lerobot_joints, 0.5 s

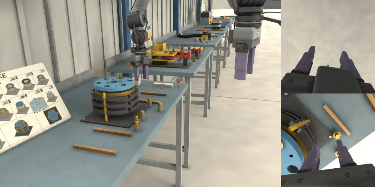R joints 75 85 -112 109 -55 -13 35, 300 -482 158, 0 0 -100, -97 26 0, 42. L joints 102 13 -119 67 -70 21 60, 600 129 332, 0 0 -100, -100 -9 0, 64. Torso joints 613. Base. Camera 1340 369 523, -73 -60 -32, -63 78 -3
{"right_j1.pos": 74.7, "right_j2.pos": 85.4, "right_j3.pos": -111.9, "right_j4.pos": 109.1, "right_j5.pos": -54.9, "right_j6.pos": -12.7, "right_j7.pos": 35.1, "right_grip.pos": 45, "left_j1.pos": 102.1, "left_j2.pos": 13.0, "left_j3.pos": -118.6, "left_j4.pos": 67.3, "left_j5.pos": -70.2, "left_j6.pos": 20.6, "left_j7.pos": 60.0, "left_grip.pos": 68, "t1.pos": 613.1, "forward.pos": 0.0, "left.pos": 0.0, "turn_left.pos": 0.0}

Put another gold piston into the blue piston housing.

{"right_j1.pos": 69.1, "right_j2.pos": 78.2, "right_j3.pos": -121.9, "right_j4.pos": 104.9, "right_j5.pos": -39.3, "right_j6.pos": -16.0, "right_j7.pos": 21.2, "right_grip.pos": 45, "left_j1.pos": 102.1, "left_j2.pos": 13.0, "left_j3.pos": -118.6, "left_j4.pos": 67.3, "left_j5.pos": -70.2, "left_j6.pos": 20.5, "left_j7.pos": 60.1, "left_grip.pos": 68, "t1.pos": 613.4, "forward.pos": -0.1, "left.pos": 0.0, "turn_left.pos": 0.0}
